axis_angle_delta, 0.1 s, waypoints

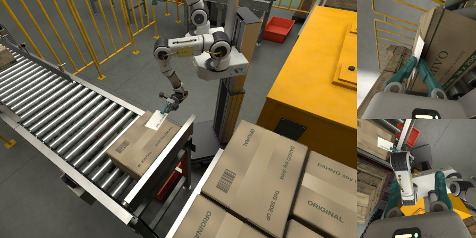R 338 50 1523, 0 0 -100, 0 -100 0, 72. L 385 267 1016, 71 70 1, 1 0 -100, 0. Camera 397 994 1836, -9 -63 -77, -98 19 -5

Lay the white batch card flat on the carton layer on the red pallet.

right position: 0.0 0.0 0.0; rotation: 0.32 -0.95 -0.02 0.1
left position: 0.0 0.1 0.0
